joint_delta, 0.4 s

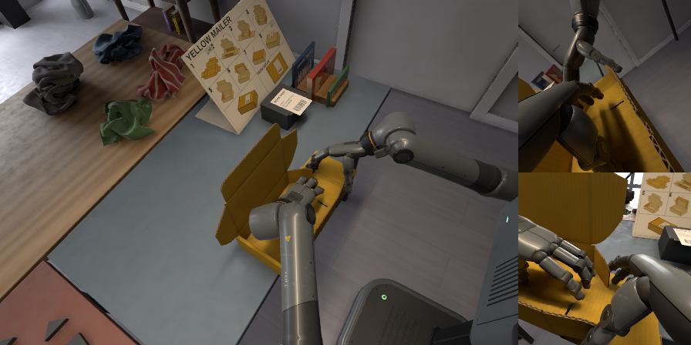R joints -16 18 -12 130 28 -63 32, 465 -155 40, 4 55 -83, 100 -6 1, 96, tips 17 -14 121, 30 116 118, 6 104 124, -18 104 121. L joints 35 35 -49 104 77 -57 -39, 483 -45 22, 0 -19 -98, 2 98 -19, 96, tips 16 26 116, 30 -115 118, 6 -118 117, -19 -120 113. Torso joints 662. Base. Camera 328 303 794, 36 -42 -83, -84 -53 -10

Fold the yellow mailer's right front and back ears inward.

R520487486488470496519477t500525504i499481506m500496500r500503500 L433503580485644535347500t501501499i500496498m500498500r500500500
